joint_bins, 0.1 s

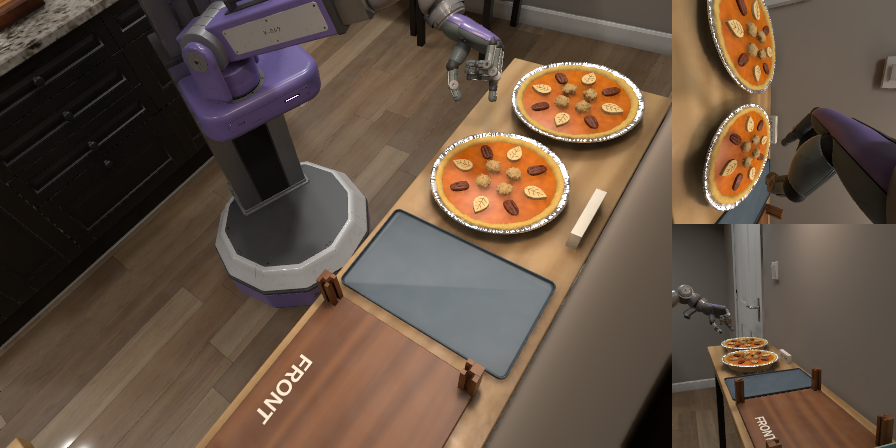R joints -40 107 41 -34 -62 -19, 603 315 994, 52 -49 -70, 68 73 0, 24, tips 15 18 122, 15 77 123, 7 36 87, -9 32 78, -18 32 70. Torso joints 495. Base. Camera 1094 -153 1543, -57 17 -80, 49 85 -17

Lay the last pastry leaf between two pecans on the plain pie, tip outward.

done
